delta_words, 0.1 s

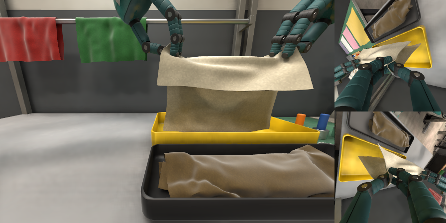R 229 -66 252, -61 79 1, -71 -55 -45, 0, tips 0 -3 146, 12 4 147, -12 3 147. L 10 -67 253, 62 79 1, -70 54 47, 0, tips 0 5 145, 12 -3 146, -12 -4 147. Base. Head 0 13. Camera 135, 0 22 98, 100 0 0

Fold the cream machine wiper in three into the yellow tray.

R up 1 away 13 tipaway 0t500519489i500483491m500484492 L away 13 tipaway 0t500481489i500515493m500516492 B488500500 E500501
